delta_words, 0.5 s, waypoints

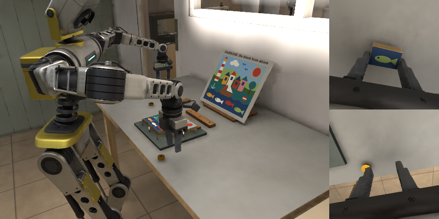R 7 514 808, 0 100 0, 50 0 -87, 45. L -33 546 1611, 0 100 0, -95 0 -32, 54. Base. Camera 601, -2 42 91, 100 5 0

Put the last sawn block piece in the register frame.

R right 0 tipaway 0 L right 2 up 20 near 202 ccw 32 close 2 B500500500
